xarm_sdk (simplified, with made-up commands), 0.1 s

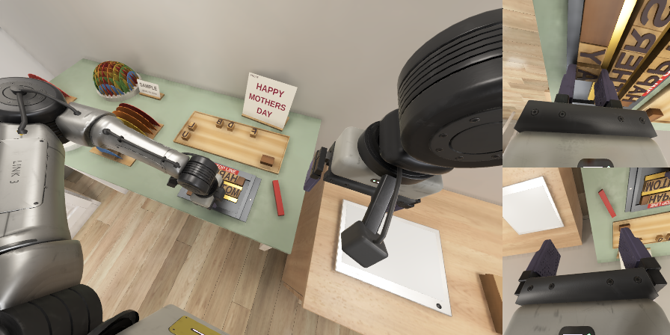R 360 -80 319, 0 0 -100, 0 100 0, 94. L 335 200 36, 0 0 -100, 100 1 0, 31. Camera 220 23 568, 44 17 -88, 36 -93 0
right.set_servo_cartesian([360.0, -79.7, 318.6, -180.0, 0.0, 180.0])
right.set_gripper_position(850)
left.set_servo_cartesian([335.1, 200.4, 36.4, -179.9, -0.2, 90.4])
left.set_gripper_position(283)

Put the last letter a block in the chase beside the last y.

right.set_servo_cartesian([360.3, -79.3, 318.3, -180.0, 0.0, 180.0])
left.set_servo_cartesian([335.5, 204.9, 31.3, -179.9, -0.1, 90.5])
left.set_gripper_position(373)
